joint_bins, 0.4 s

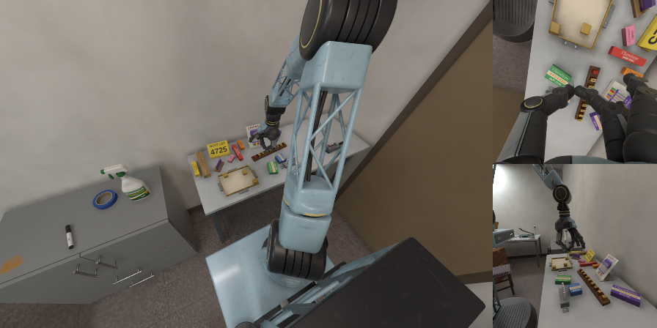R joints 37 26 12 118 -4 33 -37, 585 -244 191, 7 2 -100, 97 25 8, 0, tips 0 -12 176, 30 95 176, 0 9 178, -30 95 176. Torso joints 541. Camera 9 169 888, 57 -29 -77, -45 -89 0

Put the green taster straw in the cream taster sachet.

156 135 125 121 130 128 121 0 128 128 128 128 128 128 128 128 128 128 128 128 128
